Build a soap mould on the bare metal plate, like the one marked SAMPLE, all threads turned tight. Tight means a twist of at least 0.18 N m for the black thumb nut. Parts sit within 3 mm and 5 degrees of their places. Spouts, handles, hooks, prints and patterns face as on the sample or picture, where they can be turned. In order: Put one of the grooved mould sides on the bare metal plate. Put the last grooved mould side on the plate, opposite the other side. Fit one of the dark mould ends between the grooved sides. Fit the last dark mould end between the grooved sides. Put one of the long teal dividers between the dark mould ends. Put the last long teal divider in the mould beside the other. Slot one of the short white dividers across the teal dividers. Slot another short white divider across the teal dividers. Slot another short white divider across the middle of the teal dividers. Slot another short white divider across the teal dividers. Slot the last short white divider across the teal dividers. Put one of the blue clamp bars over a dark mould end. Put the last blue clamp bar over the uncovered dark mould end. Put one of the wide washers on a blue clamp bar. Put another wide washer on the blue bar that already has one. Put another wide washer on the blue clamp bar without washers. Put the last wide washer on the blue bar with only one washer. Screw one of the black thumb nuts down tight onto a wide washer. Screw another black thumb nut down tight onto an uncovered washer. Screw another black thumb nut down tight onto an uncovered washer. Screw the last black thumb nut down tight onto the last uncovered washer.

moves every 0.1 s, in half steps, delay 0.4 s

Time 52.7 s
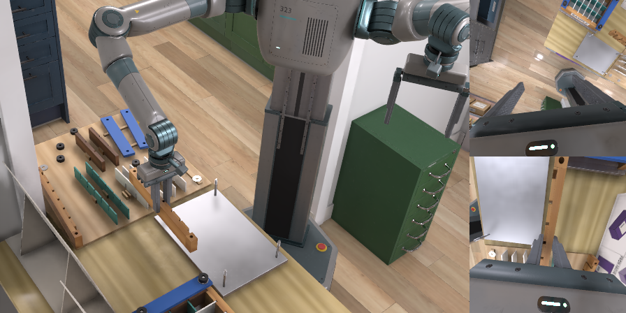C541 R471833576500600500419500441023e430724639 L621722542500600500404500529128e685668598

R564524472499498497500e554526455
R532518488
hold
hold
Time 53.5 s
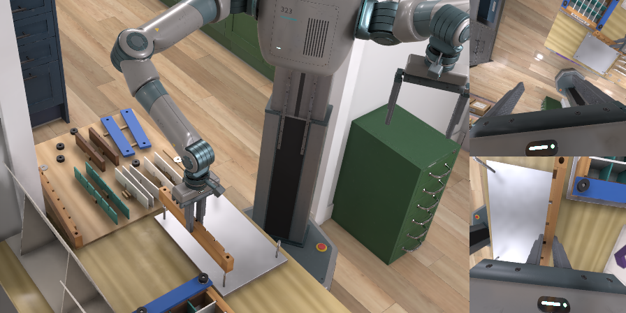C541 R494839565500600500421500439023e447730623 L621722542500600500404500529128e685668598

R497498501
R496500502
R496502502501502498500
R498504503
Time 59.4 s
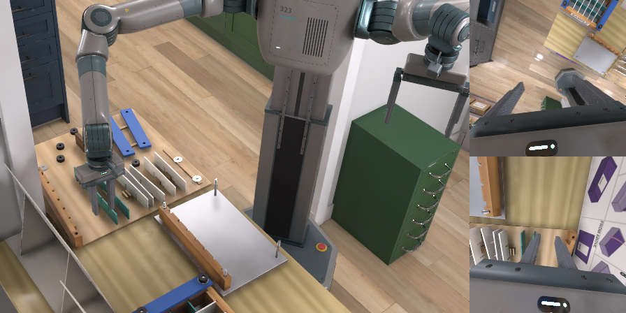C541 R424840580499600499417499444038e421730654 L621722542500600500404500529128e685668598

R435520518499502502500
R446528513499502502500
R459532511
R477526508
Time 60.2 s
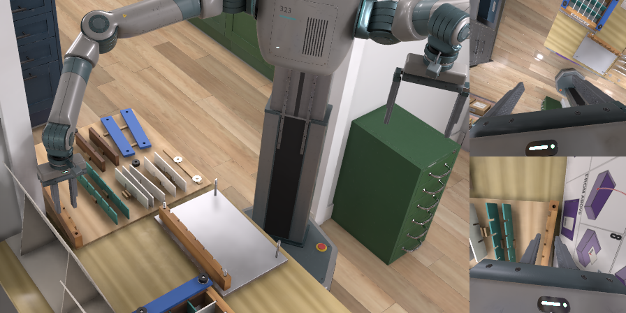C541 R398847586498600499416498446038e419737659 L621722542500600500404500529128e685668598

hold
R501506503
R502518501
R502534501
R502546501e521532475
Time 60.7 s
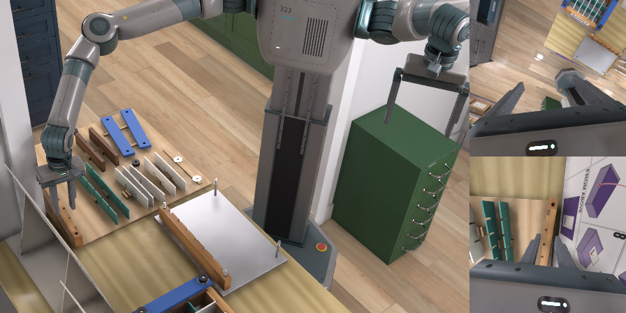C541 R397848586498600499416497446038e420739659 L621722542500600500404500529128e685668598

R502548501
R502542501
R501528503
R499514502
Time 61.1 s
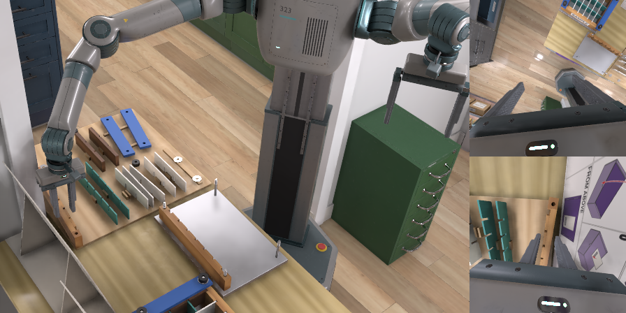C541 R397852586498600499416497446038e420741658 L621722542500600500404500529128e685668598

R501506503
hold
hold
hold
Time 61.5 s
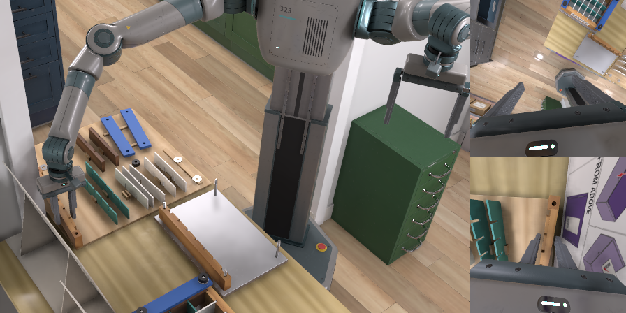C541 R396859585498600499416497446038e423745655 L621722542500600500404500529128e685668598

R502496501499500502462
hold
hold
hold
hold
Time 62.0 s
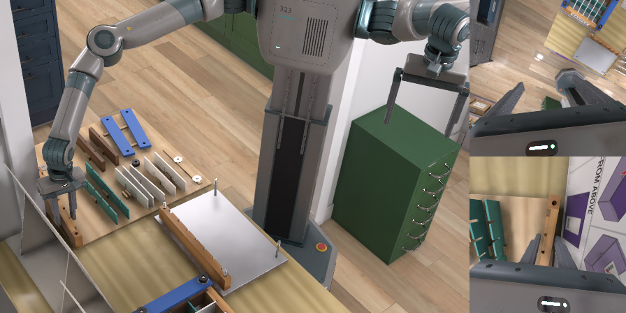C541 R396859585498600498416497446038e423746655 L621722542500600500404500529128e685668598

hold
hold
R502494504
hold
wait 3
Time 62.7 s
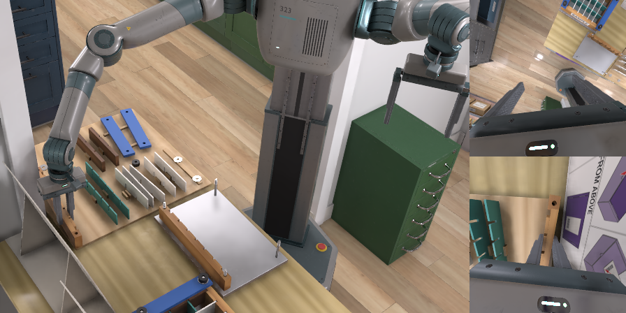C541 R396859585497600498416497446022e423746655 L621722542500600500404500529128e685668598

hold
hold
R503494502
hold
R503492502
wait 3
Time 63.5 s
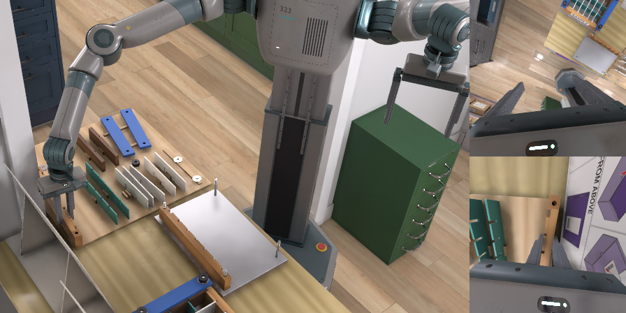C541 R397859586497600498416497446022e423745655 L621722542500600500404500529128e685668598

hold
R501478503
R502456504
R505414503
R516384504e474426525
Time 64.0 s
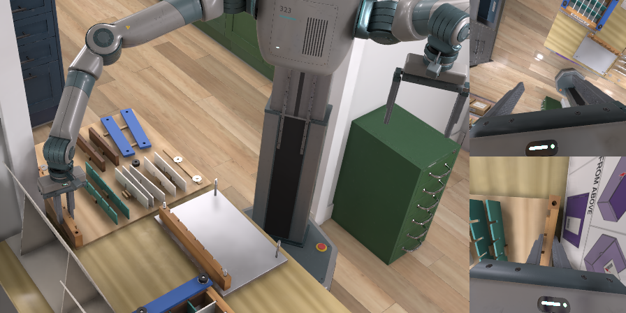C541 R397859585497600498416496446022e422745656 L621722542500600500404500529128e685668598

R558380512e470416536
R604398523e474422534
R644434529e482440527
R660462531503496499500
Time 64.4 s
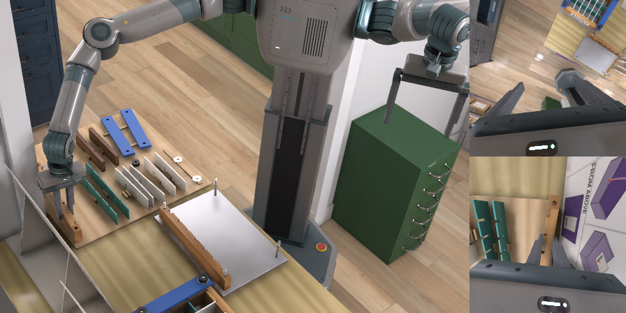C541 R397852585497600498416496446022e421742658 L621722542500600500404500529128e685668598

R649482530503476499500
R632492527503452499500
R616494522501428498500e504492489
R610496521501412498500e505492487
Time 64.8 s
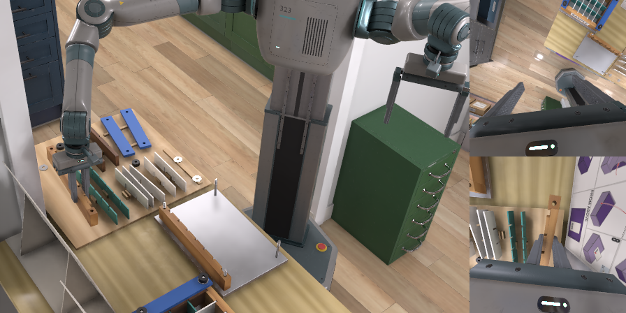C541 R412837588496600497416495446022e416729665 L621721542500600500404500529128e685668598

R605496521500406500500e508496482
R604496520502402501500e510494474 Le494502494
R604494520501402503500e514492467
R604496520501402503500
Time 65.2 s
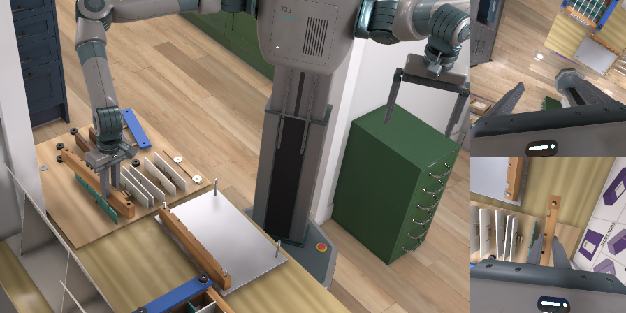C541 R433835592497600497433496426022e415726666 L621722542500600500404500529128e685668598

R604494520501402503500
R603494522502402501500
R603494522502402501500e523492451
R603494522502404501500
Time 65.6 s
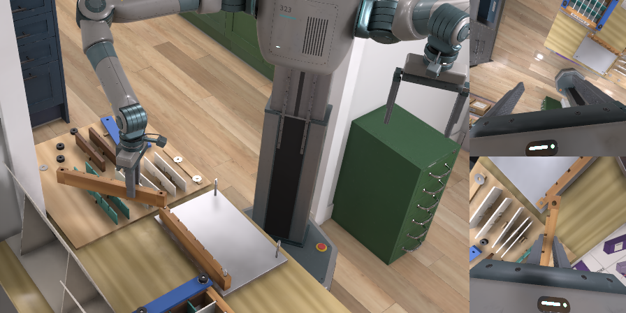C541 R449836595499600496481496402022e416724663 L621722542500600500404500529128e685668598

R604494520501404503500
R604494520501404503500
R603496522501402503500
R601496521501402503500e536512445
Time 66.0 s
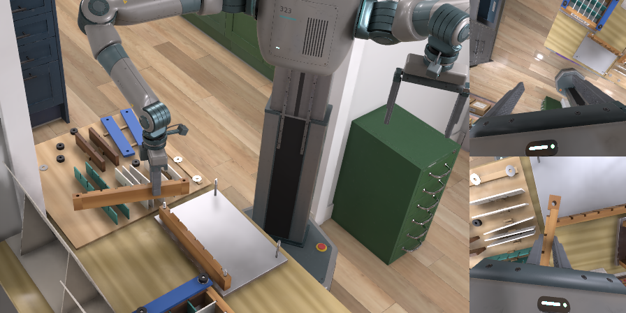C541 R465835597500600496535496406022e419724658 L621722542500600500404500529128e685668598

R601496521501402503500e540516442
R601494521499402502500e546514439
R601494521500402500500e555504432
R601494521499402502500e562496427
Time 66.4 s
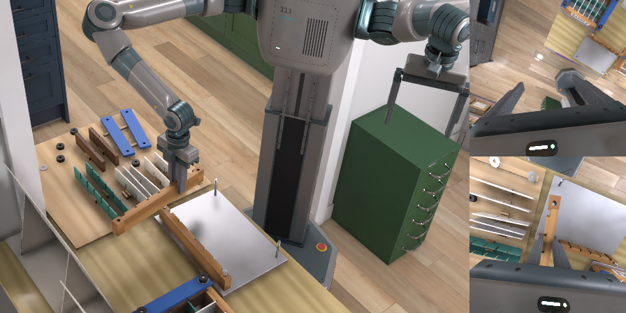C541 R482835600501600497578498438022e424723649 L621722542500600500404500529128e685668598

R601496521501404503500e570492422
R601498521501404503500e578490420
R600502522501404503500
R594506521502410501500
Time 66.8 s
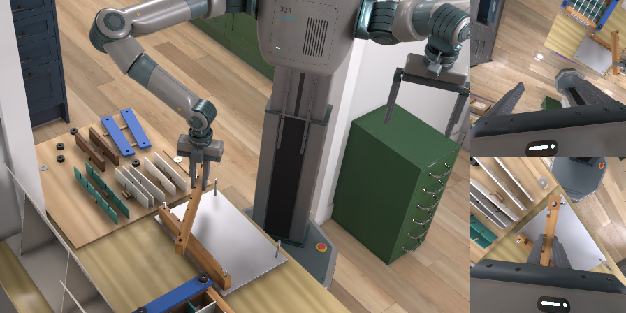C541 R498835603501600499599499488023e431724639 L621722542500600500404500529128e685668598

R575514518500434500500
R552518514
R527516509
hold
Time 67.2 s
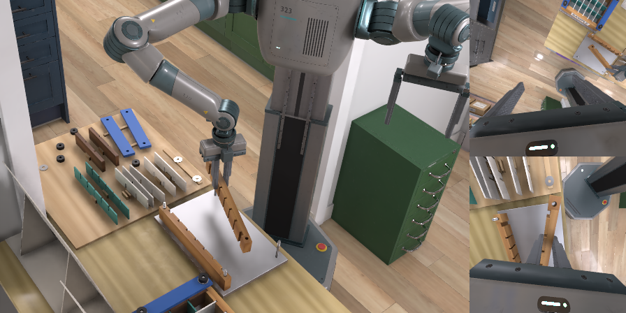C541 R514835606500600500591500541022e442723627 L621722542500600500404500529128e685668598

hold
hold
hold
hold
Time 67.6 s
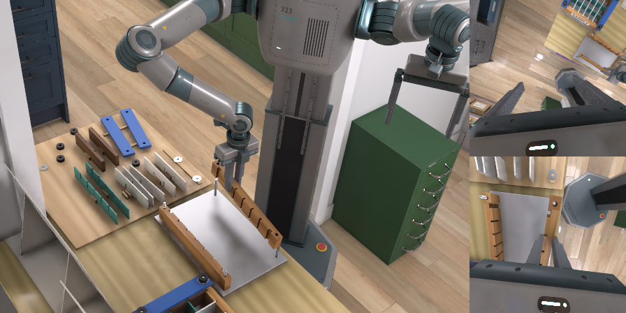C541 R522838607499600499582501557023e451725619 L621722542500600500404500529128e685668598

R506500506493486492500
R508502507486480488500
R508502507487480486500
hold
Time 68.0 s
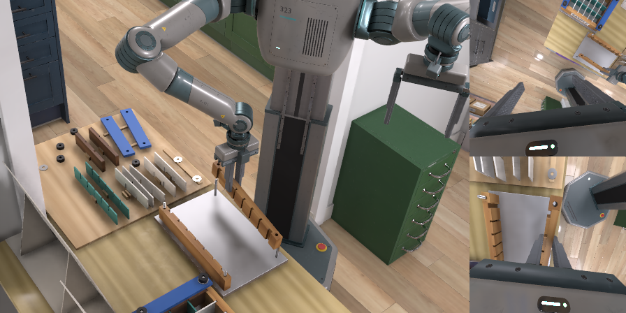C541 R522838607499600499582501557023e452726619 L621722542500600500404500529128e685668598

R506496506495488493500
hold
hold
hold
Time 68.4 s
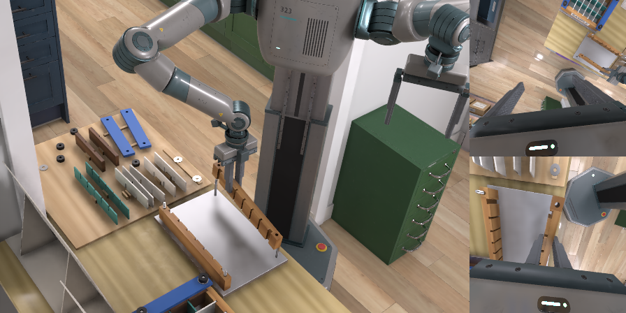C541 R522839607503600494580501561024e449727621 L621722542500600500404500529128e685668598

hold
R499496502
R495496497
R488496493
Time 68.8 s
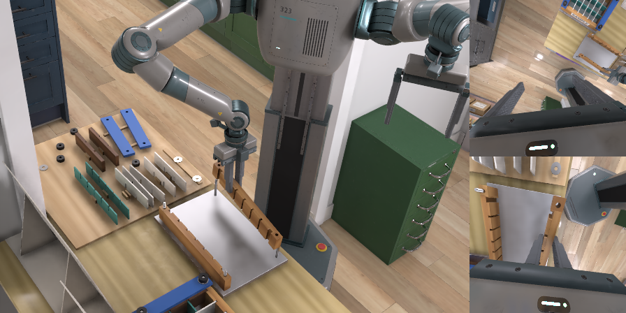C541 R522839608503600493579502561024e449727622 L621722542500600500404500529128e685668598

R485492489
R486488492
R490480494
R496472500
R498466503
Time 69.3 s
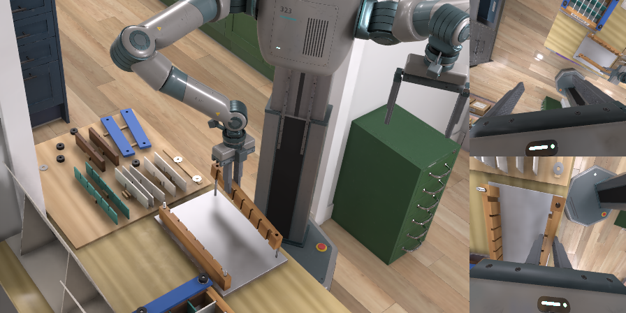C541 R521839606504600493578501563024e448727622 L621722542500600500404500529128e685668598

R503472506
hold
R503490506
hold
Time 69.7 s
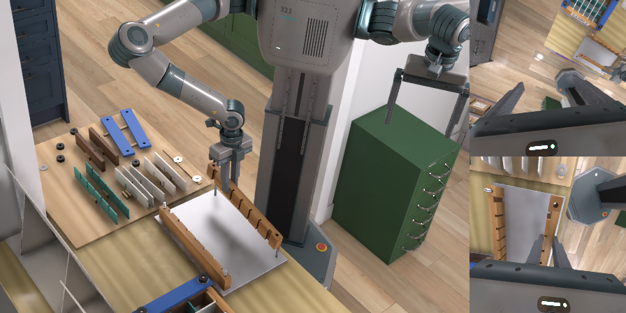C541 R519837605504600493578501562023e446725623 L621722542500600500404500529128e685668598

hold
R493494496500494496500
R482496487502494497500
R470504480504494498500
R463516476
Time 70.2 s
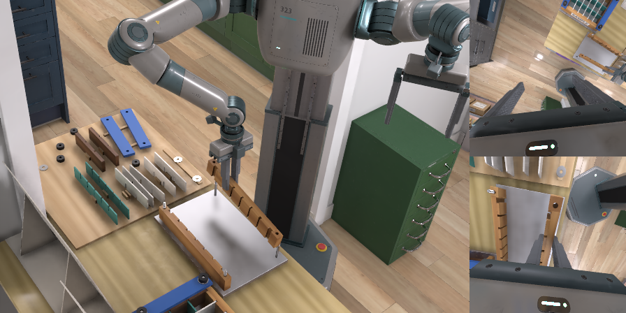C541 R519834605503600493578502562023e446722623 L621722542500600500404500529128e685668598

R468534479503500502500
R478546485
R489556496502502501500
R496558500502500501500
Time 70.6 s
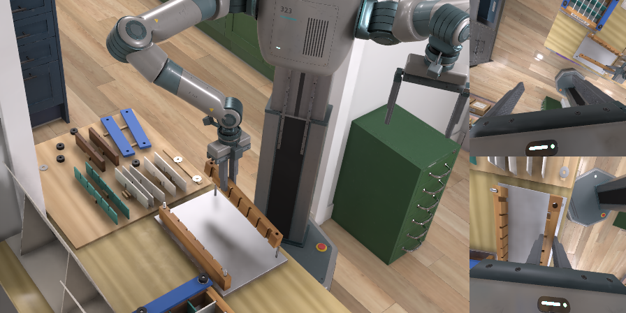C541 R518834604505600494577500564023e445721625 L621722542500600500404500529128e685668598

R498560503502500501500
R500558504502500501500
R498554503502500501500
R496546507503500502500e510546499
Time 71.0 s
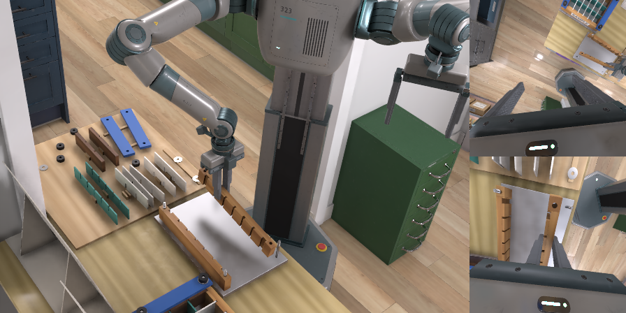C541 R513841600504600497577499564023e445725625 L621722542500600500404500529128e685668598

R498538503505500503500e510544499
R500530504505500503500e505542503
R498524503
R497520505
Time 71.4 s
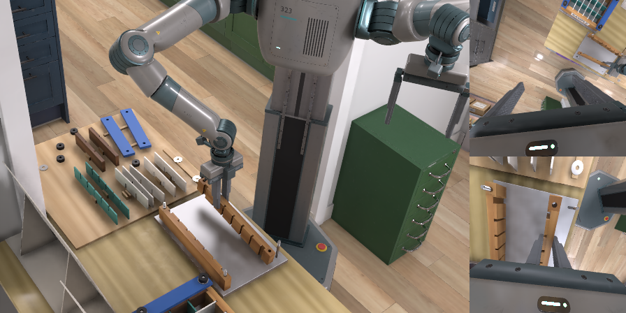C541 R513850600504600497577499564023e446732624 L621722542500600500404500529128e685668598

R498512503503500502500
hold
hold
hold
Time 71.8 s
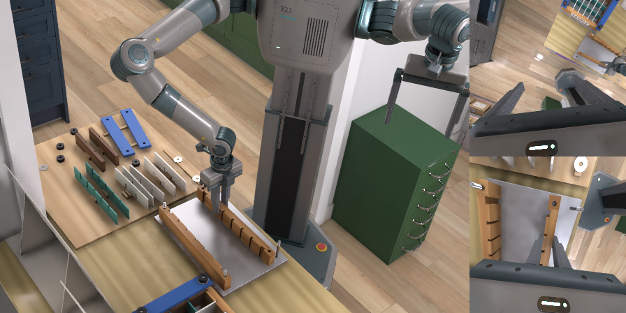C541 R513856601503600499577498564023e446738625 L621722542500600500404500529128e685668598

R501500503502500501515
hold
hold
R500498504502500501500
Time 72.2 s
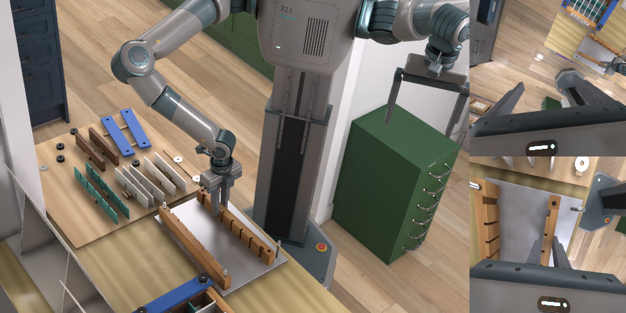C541 R513858601503600499577498564023e447740625 L621722542500600500404500529128e685668598

R501498503
R507498492
R515498481
R528498467501500503500
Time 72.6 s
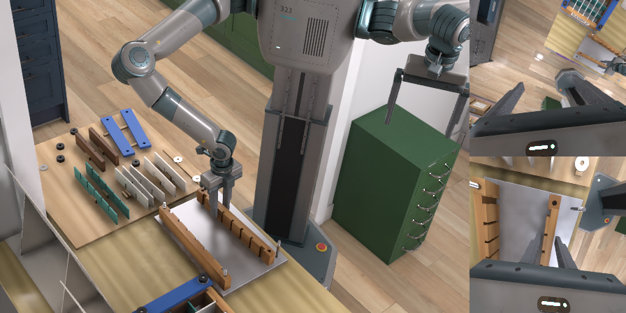C541 R513858601503600500577498564038e447740624 L621722542500600500404500529128e685668598

R538500457
R544500451501500505500
R543498449
R536498456
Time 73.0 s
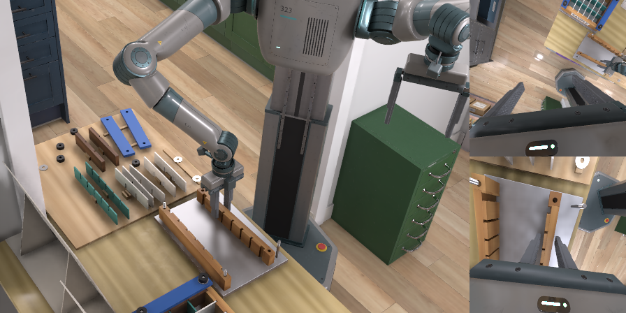C541 R514858599502600500577498564038e448740623 L621722542500600500404500529128e685668598

R528498467
R517498482
hold
hold
